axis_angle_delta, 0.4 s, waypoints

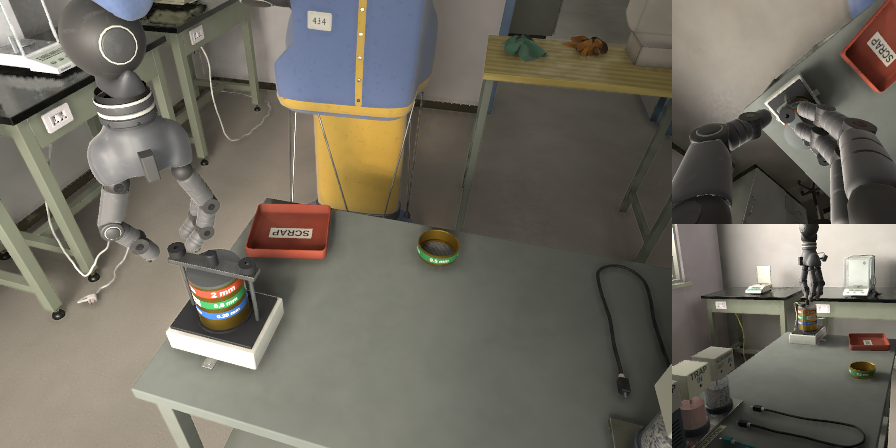R 895 -64 178, 0 0 -100, -71 71 0, 32, tips 0 -28 177, 15 27 178, -15 26 178. Base. Camera 1289 267 580, -75 -19 -63, -24 97 -1

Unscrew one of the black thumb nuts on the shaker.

position: -0.2 -0.1 -0.2; rotation: 0.00 0.01 -1.00 45.0; gripper: 3.3; thumb: 0.0 -0.1 -0.1; index: 0.0 0.1 0.0; middle: 0.0 0.1 0.0
